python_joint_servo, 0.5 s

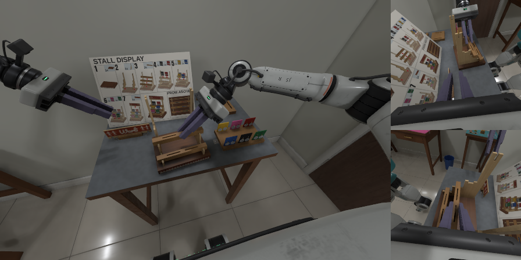R joints 87 47 -89 98 -57 59 -54, 464 -53 904, -6 71 -71, 100 9 0, 17. L joints 74 42 -50 69 -70 93 -61, 557 181 972, 0 -71 -70, -100 0 0, 20. Torso joints 275. Base. Head -14 46. Camera 148 -20 1245, 67 -17 -72, -25 -97 0
right.servo_j([1.525, 0.824, -1.548, 1.710, -0.988, 1.034, -0.950])
right.gripper.move(0.017)
left.servo_j([1.300, 0.730, -0.871, 1.208, -1.230, 1.630, -1.064])
left.gripper.move(0.020)
torso.move(0.275)
base.move(0.000, 0.000, 0.000)
head.move(-0.248, 0.805)

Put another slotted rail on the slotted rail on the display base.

right.servo_j([1.516, 0.824, -1.551, 1.710, -0.993, 1.028, -0.955])
right.gripper.move(0.000)
head.move(-0.250, 0.805)
